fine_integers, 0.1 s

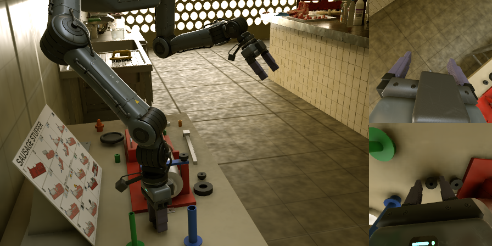R 428 -399 20, 0 0 -100, -87 50 0, 44. L 466 275 288, 64 6 -77, -3 -99 -10, 94. Base. Camera 976 -1061 643, -52 77 -37, 84 55 -4
42773,-39934,2011,-15724,27165,-60,4443,46633,27522,28843,-28743,966,-10391,9400,0,0,0

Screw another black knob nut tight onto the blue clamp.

42751,-39969,2009,-15715,27167,-77,1543,46628,27498,28834,-28750,964,-10393,9400,-5,9,-1
